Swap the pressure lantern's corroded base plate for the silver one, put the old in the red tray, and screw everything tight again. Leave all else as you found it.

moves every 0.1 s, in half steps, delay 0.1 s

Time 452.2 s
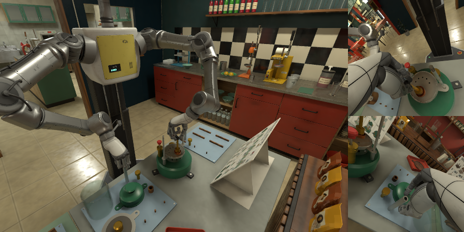C529 R440644393500600499574499433016t515528634i517573635m507547580r489543571e375543356 L505622418500600499598500479006t517461634i526441635m506437635r489453560e536522479

L497498500502602499500t498488496
L496498501502604499500t498488496e432520438
L496498501500604497500t498488496e446518456
L496498501500604497500t498487496
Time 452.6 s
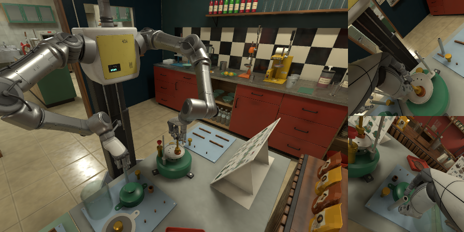C529 R440644393501600500574499433016t515528634i517573635m507547580r489543571e375543356 L505622417499600499545500411006t517461634i526441635m506438635r489453560e520525462

L497498502500604497500t498487496e457488467
L495498504500604497500t498487496
L494498502500602497500t498487496m501505499
L495498504500604497500t498487496e483468488
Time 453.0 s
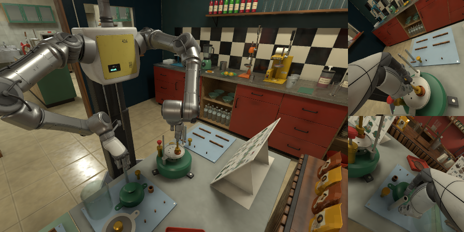C529 R440644392501600500574499433016t515528634i517573635m507547580r489543571e375542356 L505622417499600499478499402006t517461634i526441635m506438634r489453560e514521458

L495498504500604497500t497487495
L497498502502584499500t497487496
L497498502500542500500t497487495
L498498504500512500500t497487496
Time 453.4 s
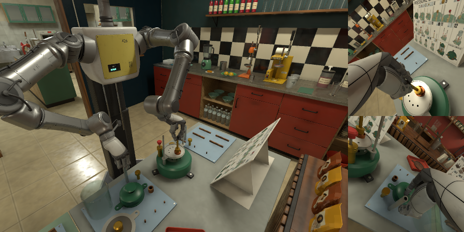C529 R440644393501600499574499433016t515528634i517573635m507547580r489543571e375542356 L504622417500600500419500442006t517461634i526441635m507437636r489453560e511512456

Lt497488496m499506497
Lt497488496
L498498504500496500500t498493498i499503499m500503499
L498498504498488501500t500499500i500501500m501500500
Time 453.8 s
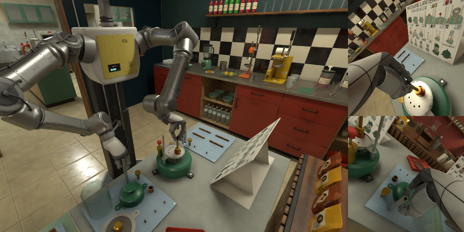C529 R440644392500600500574499433016t515528634i517573635m507547580r489543571e375542356 L504622417500600500416500446006t517461634i526441635m506438635r489453560e511511456

L498498504498472501500t500501500i500499500m501499500
L500498503500452500500
L500500503500432500500t500501500i500499500m500499500
L500500503500414500500i500499500
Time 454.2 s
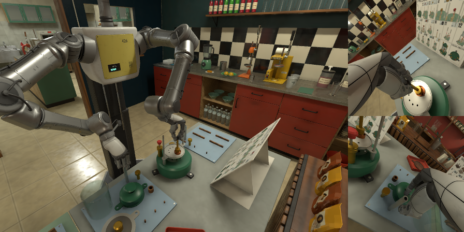C529 R440644393501600499574499433016t515528634i517573635m507547580r489543571e375542356 L504622417500600500430500429010t516463634i527439636m507436636r489453560e512515456

L501500504500404500500t499504500i500496500m500496500
L501498504498402501500t499508500i500489499m500493500r500502505
L502498506498400501500t499507500i500488499r500503507
L504500505498400501500t499504500i499493500r500503507
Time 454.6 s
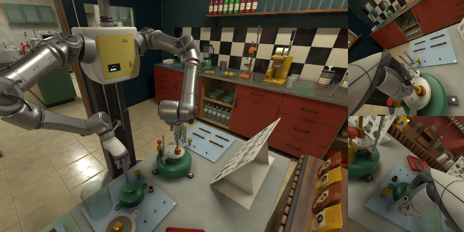C529 R440644392501600500574499433016t515528634i517573635m507547580r489543571e375542356 L504622417500600500492500400018t516467634i527434636m507431636r489454561e516525459

L504500505498400501500i499499500r500501506
L501500504498400501500r500500504
L499498506498400501500m499500499r500500503
L499498506498400501500
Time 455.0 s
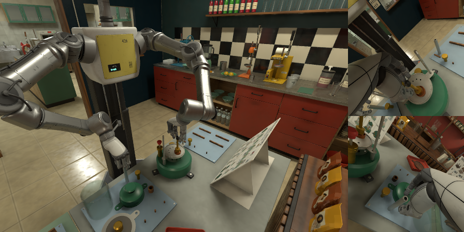C529 R440644393501600500574499433016t515528634i517573635m507547580r489543571e375542356 L505622417501600500564500423027t515471634i526428635m507428636r489456570e526533469

L501498504497400502500
L499498506497398502500e562498586
L499498506497398502500
L499496506498400501500
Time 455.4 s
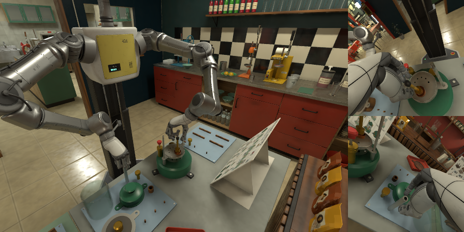C529 R440644393501600500574499433016t515528634i517573635m507547580r489543571e375542356 L504622417501600501599499489027t515471634i526428635m506428635r489457571e539533485

L498496504497400502500
L498498504496400501500
L496498505497400500500
L494496502497400500500
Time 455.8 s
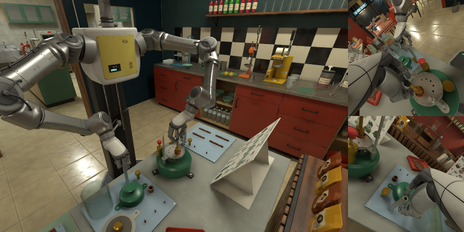C529 R440644393500600500574499433016t515528634i517573635m507547580r489543571e375542356 L505622417500600501579499562027t515471634i526428635m506428635r489457571e547527500

L490496500496400501500
L492494499496400501500e435392403
L497494500497400500500e444442424
L504498505499400496500e470494455
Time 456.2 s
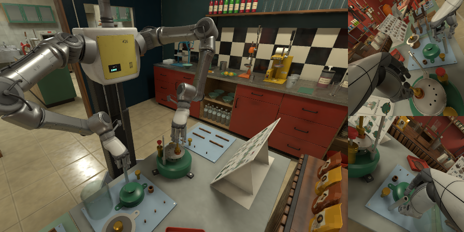C529 R440644393500600500574499433016t515528634i517573635m507547580r489543571e375543356 L503622417497600500514501599027t515471634i526428635m506428635r489457571e540504487

L507498510501400494500e494536479
L504500512502400496500e504578492
L500502510502398496500e494578479
Re502498499 L496500505503400498500e469554453
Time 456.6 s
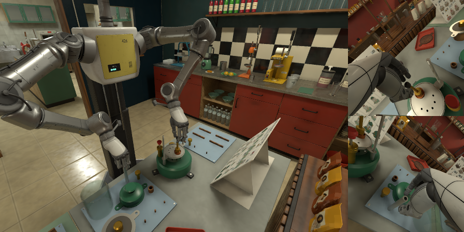C529 R440644393501600499574499433016t515528634i517573635m507547580r489543571e375542356 L504622417498600499441500581027t515471634i526428635m506428635r489457571e538510482

L494498499502402496500
L496498501504400495500e454540444
L495496504502420496500
L496496505502460496500
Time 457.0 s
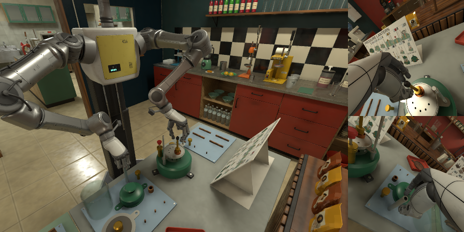C529 R440644392501600500574499433016t515528634i517573635m507547580r489543571e375543356 L504622417499600499401499516027t515471634i526428635m506428635r489457571e531521473

hold
L501498504502500499500
hold
Lt501497500i500502500m500502500
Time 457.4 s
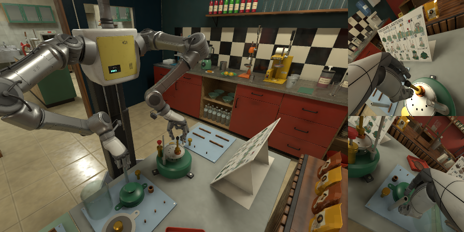C529 R440644393501600499574499433016t515528634i517573635m507547580r489543571e375543356 L504622417500600500400500498027t515471634i526428635m506428635r489457571e529523470

Lt501495500i500504500m500504500
Lt501495500
Lt501496500i500504500m500504500
Lt501496500i500504500m500504500
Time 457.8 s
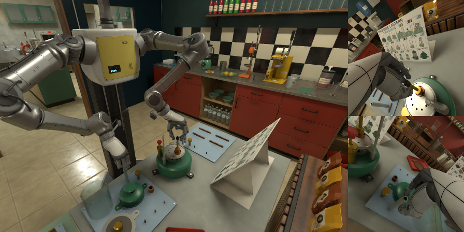C529 R440644392501600500574499433016t515528634i517573635m507547580r489543571e375543356 L504622417500600500400500499019t516467634i526431635m506431635r489457571e529523470

Lt501496500i500504500m500504500
Lt501496500i500504500m500504500
Lt500501500i500504500m500504500
Lt500501500i500504500m501505500
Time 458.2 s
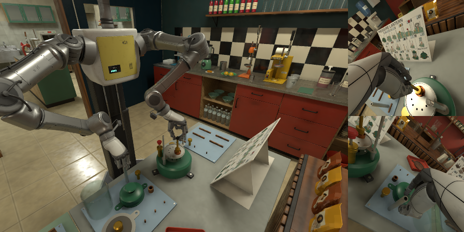C529 R440644393501600500574499433016t515528634i517573635m507547580r489543571e375543356 L504622417500600500400500499011t516463634i526436635m506436635r489457571e529523470

L500498503i500505500m500499500
Lt501492498i499503499m500503498
Lt502483495i498506497m499507496r500500497
Lt502482494i498506496m500508496
Lt501485495i498507497r500500497
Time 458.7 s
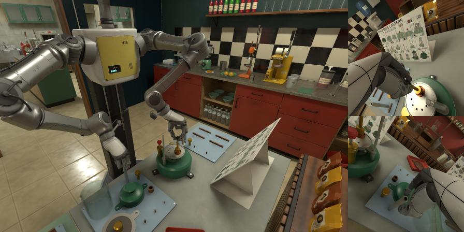C529 R440644393501600500574499433016t515528634i517573635m507547580r489543571e375543356 L504622417500600500400500499007t517461634i526439635m506437635r489457570e529523470

L501498504500510500500t501486496r500500497
L501496504500530500500t501486496r500500497
L501496504498556501500t501486495r500500497
L501498504498582501500t501486495r500499497e531472537
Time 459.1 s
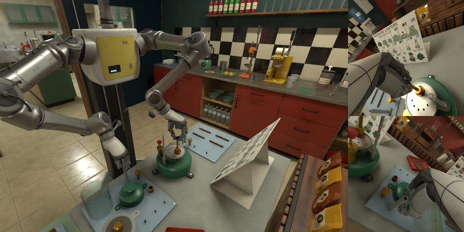C529 R440644393501600500574499433016t515528634i517573635m507547580r489543571e375543356 L504622417500600500401500515007t517461634i525438635m507437635r489457566e530522471

L501498504499598498500t501483494i499508497m499509497r500499497
L500498503497602500500t501481493i499509497m499509496r500499497e541472557
L501498504498604501500t501479492i498510497m499510496
L501496504500604503500t501479492m500510495r500499498e540474565
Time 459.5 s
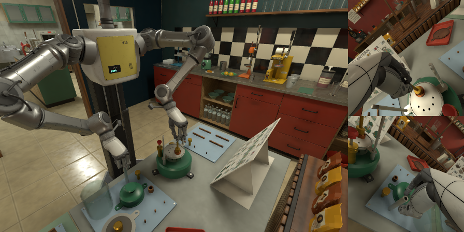C529 R440644393501600499574499433016t515528634i517573635m507547580r489543571e375543356 L504622417501600500436501577006t517461634i526440635m506438635r489455562e537516481

L501496504500604503500t501479492
L500498503498604501500t501479492r500498499
L500498503498604501500t501479492
L502496503500604503500t500479491i499508496
